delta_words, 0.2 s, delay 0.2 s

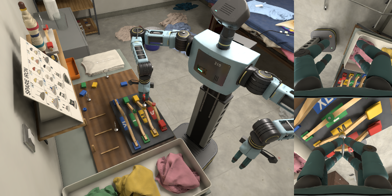R -1 871 779, 0 100 0, 11 0 99, 0, tips 18 -6 132, 19 10 132, -19 7 131, -19 -10 131. L 426 799 368, 0 100 0, -74 0 -67, 54, tips 18 35 131, 19 -35 131, -19 -34 131, -19 35 131. Base. Camera 1091, 1 75 66, 100 -2 0

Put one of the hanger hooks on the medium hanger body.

R right 1 down 2 near 1t500504499i500493498m500496499r500503499 L right 0 tipaway 0 open 1i500499500m500500500r500500499 B500500500
